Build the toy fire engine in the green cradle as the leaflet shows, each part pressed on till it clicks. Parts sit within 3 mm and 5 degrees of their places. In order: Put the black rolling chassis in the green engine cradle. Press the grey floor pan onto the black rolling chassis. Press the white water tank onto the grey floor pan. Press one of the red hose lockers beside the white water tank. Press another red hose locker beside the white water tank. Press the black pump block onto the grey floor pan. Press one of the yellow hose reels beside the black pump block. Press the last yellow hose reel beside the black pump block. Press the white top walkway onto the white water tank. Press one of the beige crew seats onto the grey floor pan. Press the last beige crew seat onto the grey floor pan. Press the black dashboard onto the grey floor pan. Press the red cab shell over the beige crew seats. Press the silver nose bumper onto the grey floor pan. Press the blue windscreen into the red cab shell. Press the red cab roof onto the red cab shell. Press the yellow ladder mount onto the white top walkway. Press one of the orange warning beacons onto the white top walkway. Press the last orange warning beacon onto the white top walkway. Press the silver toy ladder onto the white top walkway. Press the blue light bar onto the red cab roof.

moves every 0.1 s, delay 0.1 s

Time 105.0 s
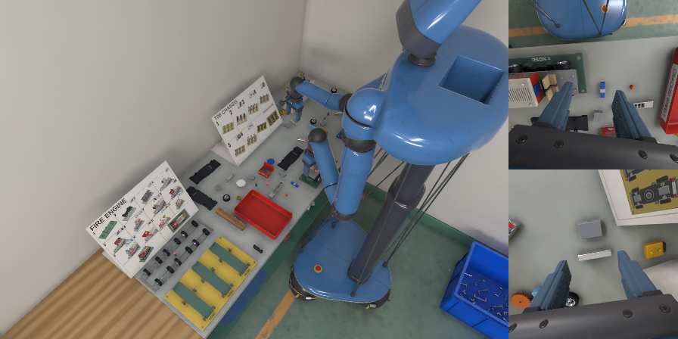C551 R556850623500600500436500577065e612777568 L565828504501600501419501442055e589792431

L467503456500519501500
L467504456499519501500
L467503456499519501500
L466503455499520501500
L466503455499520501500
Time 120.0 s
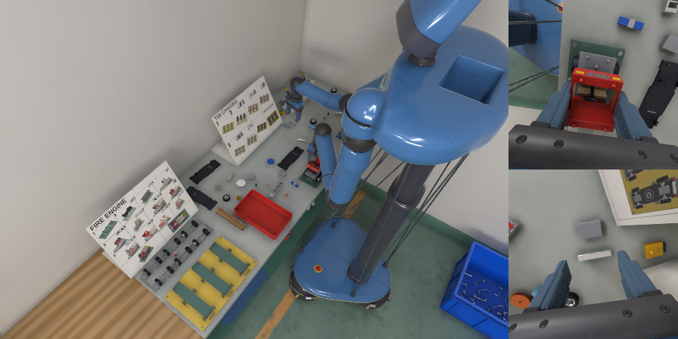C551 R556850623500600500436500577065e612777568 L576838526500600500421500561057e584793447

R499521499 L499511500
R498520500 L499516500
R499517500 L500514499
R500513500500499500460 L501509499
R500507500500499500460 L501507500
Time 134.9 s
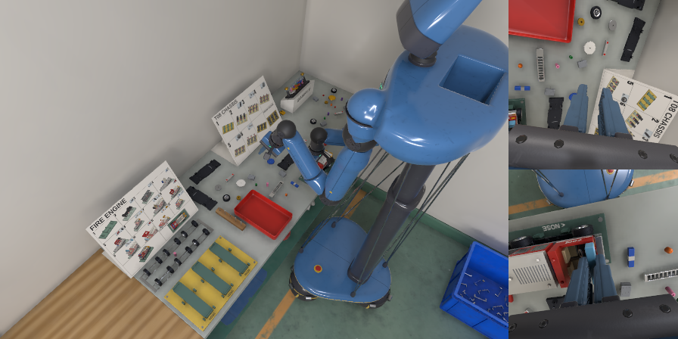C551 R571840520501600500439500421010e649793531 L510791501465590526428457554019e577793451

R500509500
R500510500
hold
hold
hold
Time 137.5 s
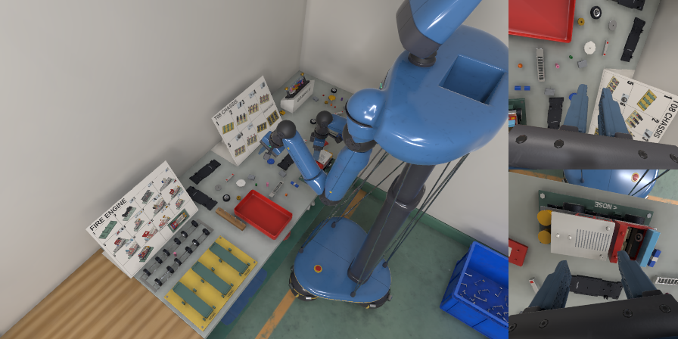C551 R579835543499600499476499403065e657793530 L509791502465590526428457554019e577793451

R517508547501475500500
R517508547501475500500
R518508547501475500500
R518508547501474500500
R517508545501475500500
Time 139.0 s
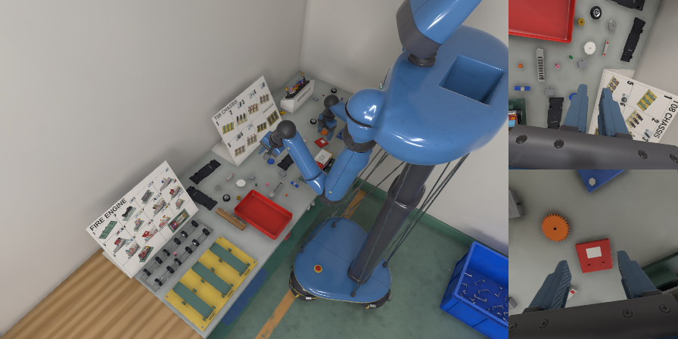C551 R596850587500600500555500417065e651793529 L509791501465590526428457554019e577793451

R500521499
R500520499
R500517500
R500512500500500500460
R500507500500500500460
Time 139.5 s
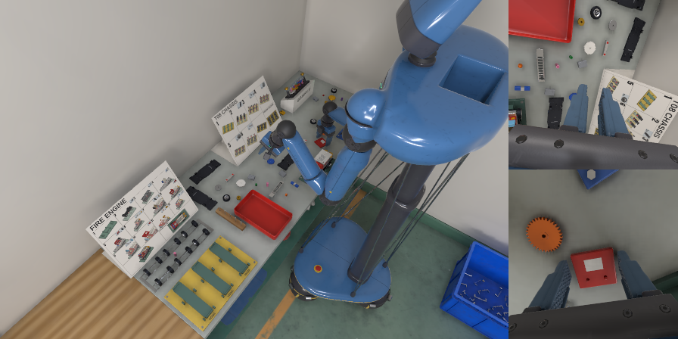C551 R596861586500600500555500417065e651793529 L509791501465590526428457554019e577793451

R500504500500500500460
R500501500500500500460
R501501500500500500490
R501501500500500500490
R500501499500500500490
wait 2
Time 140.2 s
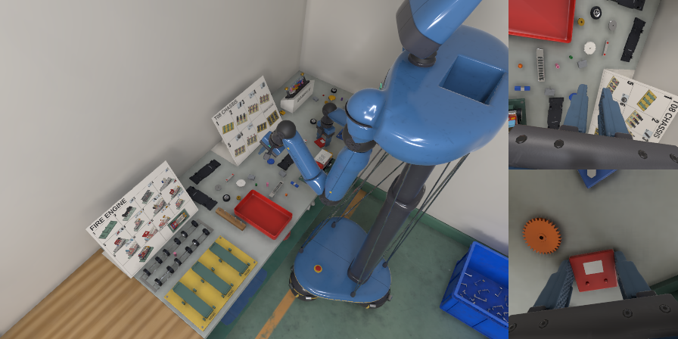C551 R596862586500600500555500417057e651793530 L509791501465590526428457554019e577793451

R501501500
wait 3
R501487500
R501471499
R499458498
R498453494500499500500
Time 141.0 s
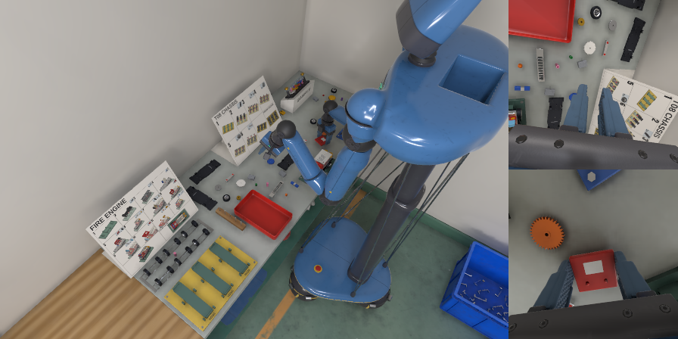C551 R596856586500600500555500417057e651793529 L509791502465590526428457554019e577793451

R494460480500497500500
R489472464500494500500
R485484454499492500500
R484493450499492500500
R484496449499492500500
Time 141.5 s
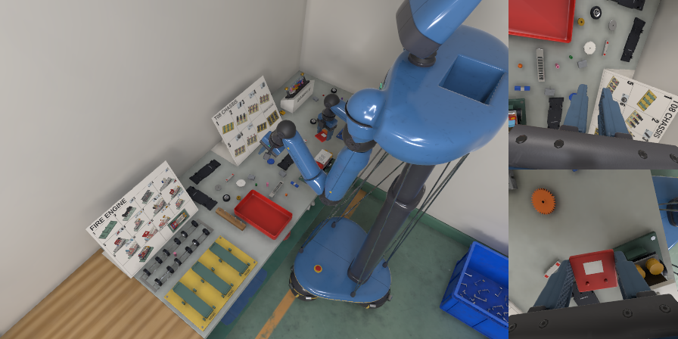C551 R591838573500600501562501421057e656793527 L509791501465590526428457554019e577793451

R484497449499492500500
R484497448499492500500
R484497449499492500500
R484497451499492500500
R485497454499493500500
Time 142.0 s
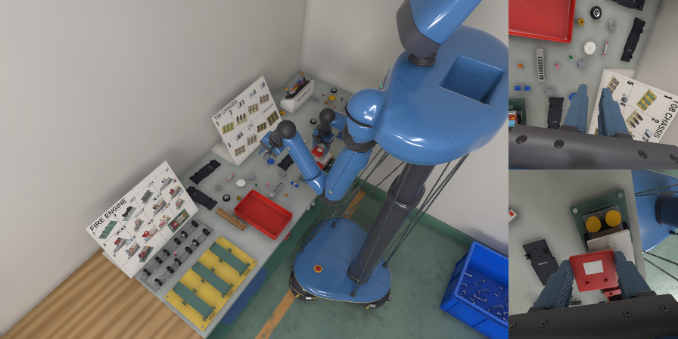C551 R582836545500600501573501432057e659792529 L509791501465590526428457554019e576793451

R488497463499494500500
R492498473499496500500
R496499485499498500500
hold
hold
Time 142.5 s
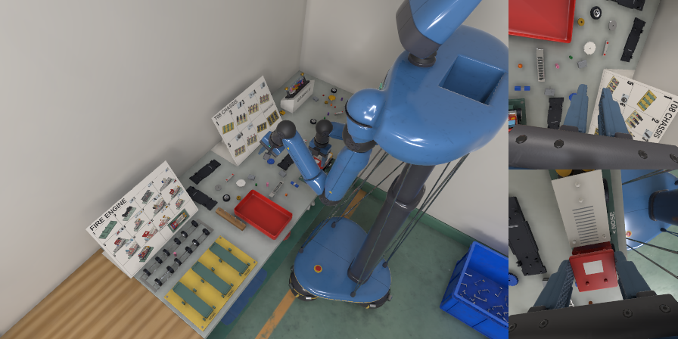C551 R577835527500600501579500439057e655793532 L509791501465590526428457554019e577793451

hold
R500502500
R499505500
R500507500
R500507500
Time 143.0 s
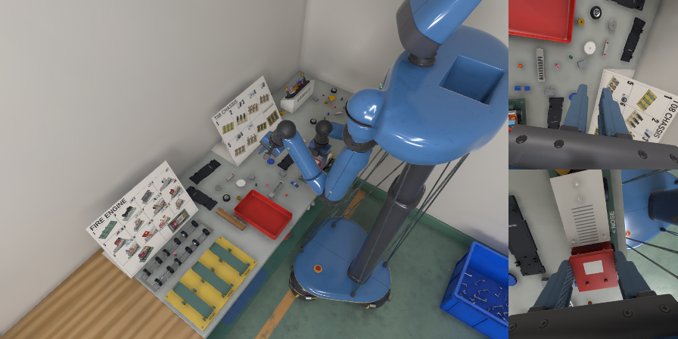C551 R577836527500600500579500439057e655793532 L509791501465590526428457554019e577793451

R500507500
R500506500
R500508500
R500510500
hold
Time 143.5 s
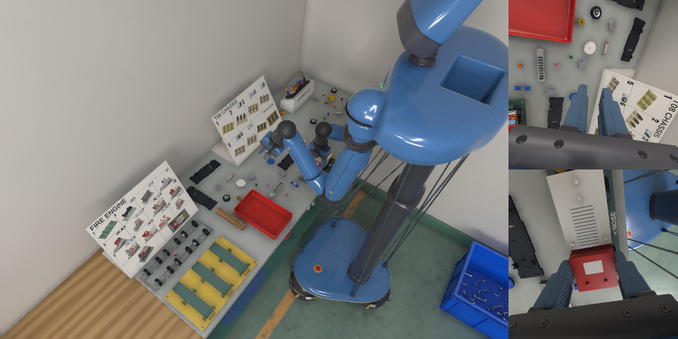C551 R577838527500600500579500439058e655793532 L510791501465590526428456554019e577793451

hold
R500509500
hold
R500508500
R500504500
R500500500499500500510
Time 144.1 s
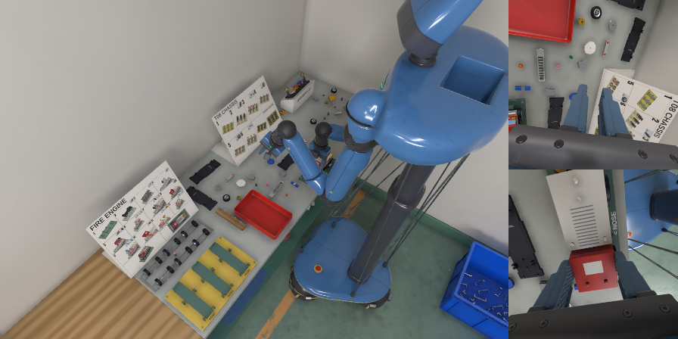C551 R577838527500600500579500439058e655793532 L510791501465590526428456554019e577793451

R500499500499500500506
hold
hold
hold
R500499500
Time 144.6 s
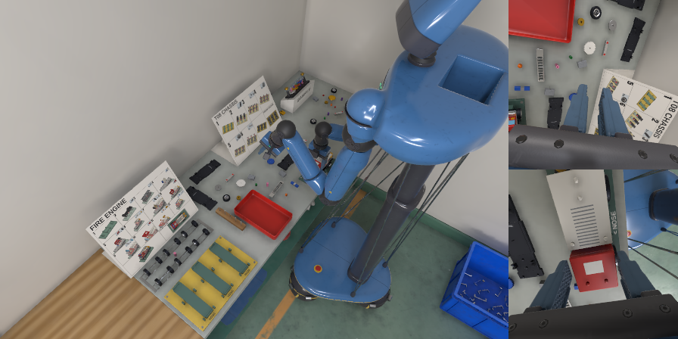C551 R577838527500600500579500439064e655793532 L509791501465590526428457554019e576793451

R500499500
hold
hold
hold
hold
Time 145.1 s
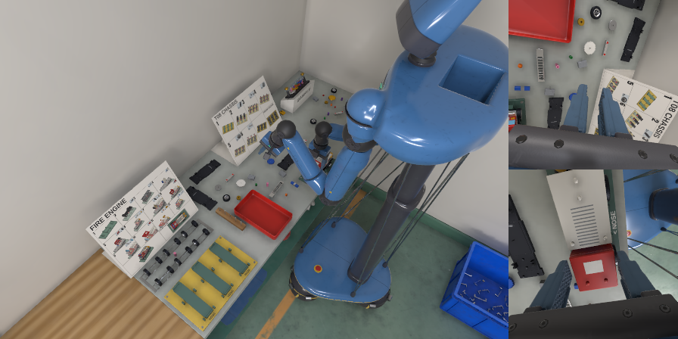C551 R577838527500600500579500439064e655793532 L509791501465590526428457554019e576793451

hold
hold
R501500500
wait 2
R500485500
R498470502500500501477
R488466513501500503500
R479470525501501505500
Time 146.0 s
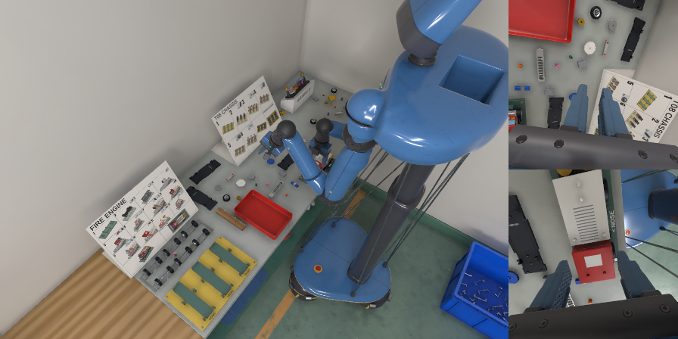C551 R577831528499600500579500439064e654793532 L509791501465590526428457554019e577793451

R472477534501501506500
R467483540501501505500
R466487542502501504500
R467487542502501503500
R468487541502501502500
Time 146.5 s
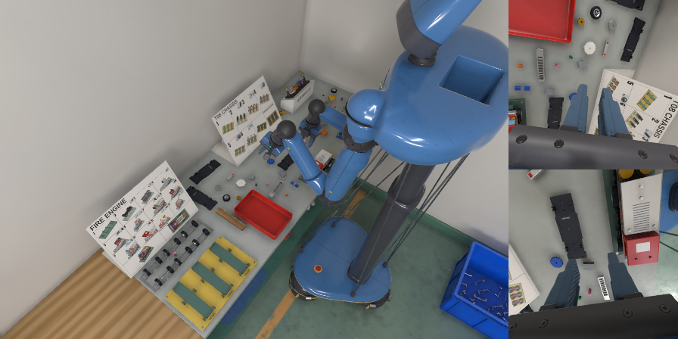C551 R561819546490599501578509437041e639793533 L509791501465590526428457554019e577793451

R468487541502501501500
R467487541502501500500
R467487541
R469487541501501499500
R470487541500501497500
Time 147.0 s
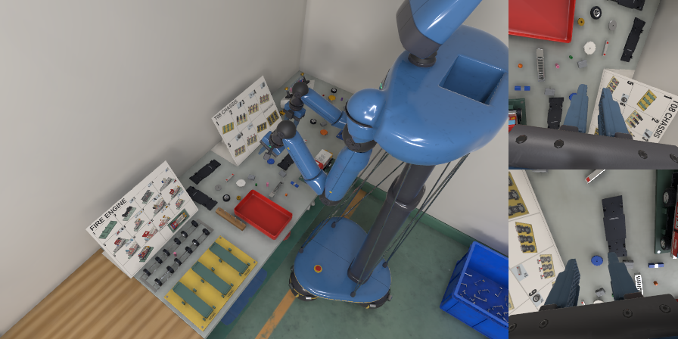C551 R543812570489599504576511436041e618787543 L509791501465590526428457554019e577793451

R473485543500501497500
R477483544499502497500
R483481545499502497500
R487479547499501497500
R493477548500502498500
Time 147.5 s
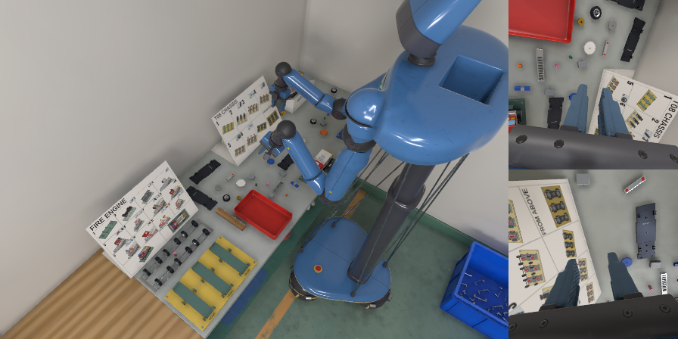C551 R530804594495600502575505434041e599773558 L509791501465590526428457554019e577793451

R498475547500502499500
R503475547500502499500
R505476546500502499500
R505487542499502499500
R505500536499501499500
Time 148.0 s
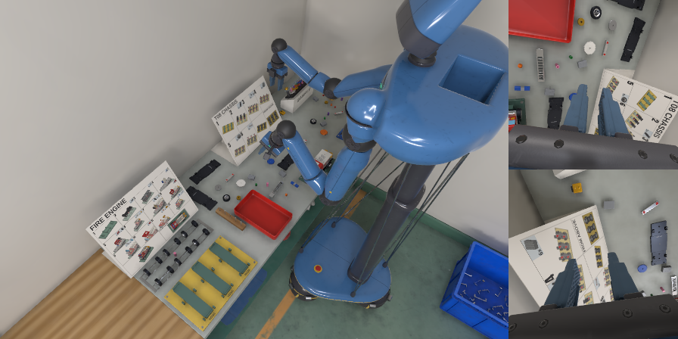C551 R529791620499600501573502432041e591757575 L509791501465590526428457554019e577793451

R503513521500501499500
R500520506
R500514499
R500504499
R500500499
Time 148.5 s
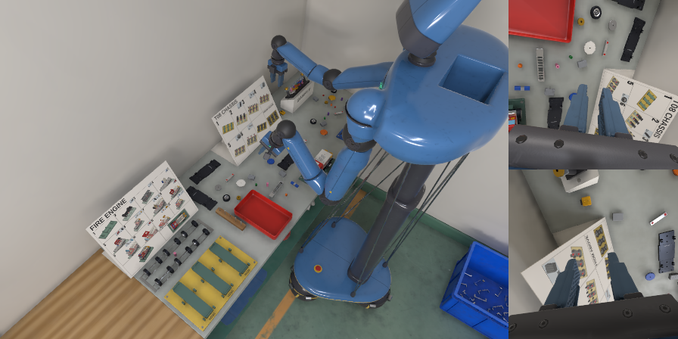C551 R530796630500600499572499430041e590752580 L509791502465590526428457554019e577793451

hold
hold
B500492500
B500478499
B500467498
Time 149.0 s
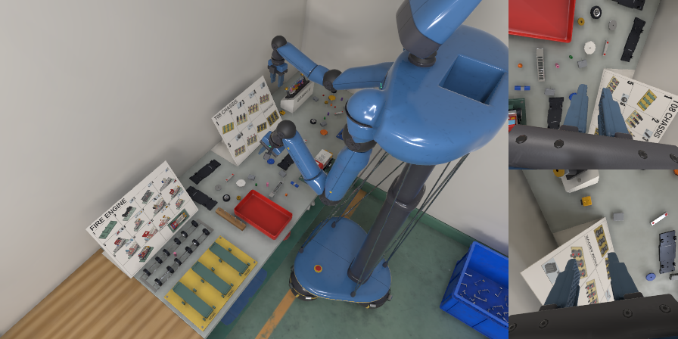C551 R530796630500600500572500430041e591753581 L510791502465590526428457554019e577793452

B500463498
B500466498
B500477499
B500491499
hold
